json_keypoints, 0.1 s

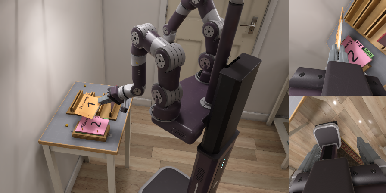R 349 -220 217, 0 0 -100, 0 -100 0, 94. L 408 248 171, 73 44 -52, -22 -58 -79, 6. Base. Camera -404 932 1018, 49 -63 -61, -76 -65 5
{"right": {"points": [349.5, -220.5, 337.5, 349.4, -163.5, 217.5, 349.5, -277.5, 217.5]}, "left": {"points": [320.0, 195.4, 234.2, 404.9, 240.2, 161.1, 410.6, 255.3, 181.5]}, "base": [0.0, 0.0, 0.000]}

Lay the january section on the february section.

{"right": {"points": [349.8, -220.5, 337.3, 349.6, -163.4, 217.4, 349.7, -277.4, 217.3]}, "left": {"points": [318.8, 174.7, 210.3, 400.2, 239.5, 149.7, 403.1, 249.1, 167.1]}, "base": [0.0, -0.1, 0.000]}
